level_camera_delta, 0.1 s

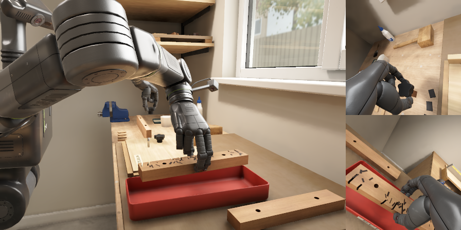R 53 204 509, 0 100 0, 33 0 -94, 39, tips 15 19 124, 24 73 126, 6 73 126, -10 42 56, -22 42 51. L -100 160 1024, 0 100 0, -56 0 -83, 22, tips 16 -21 124, 15 -71 125, 7 -45 63, -10 -43 56, -22 -41 51. Base. Camera 332, 0 18 98, 100 0 0

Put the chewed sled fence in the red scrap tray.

R501507497499507499485t503536488i498481495m499482494r500499501l500500500 L500500500500500500485t501486497i502512497m500500500r499500500l501501501 B500500500
